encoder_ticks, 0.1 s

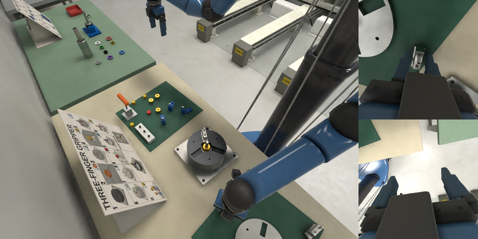R joints 72 27 78 0 -105 -72, 243 -704 227, 0 0 -100, 0 -100 0, 94. L joints -10 19 56 0 -75 38, 522 141 34, 0 0 -100, 47 -88 0, 34. Torso joints 845. Base. Camera 698 161 763, -31 -49 -82, -81 58 -5
2863,2356,2936,2048,851,1233,94,1939,2263,2681,2046,1198,2475,34,845,0,0,2048

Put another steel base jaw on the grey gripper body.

2863,2356,2936,2048,851,1233,94,1939,2263,2681,2046,1198,2475,11,845,0,0,2048
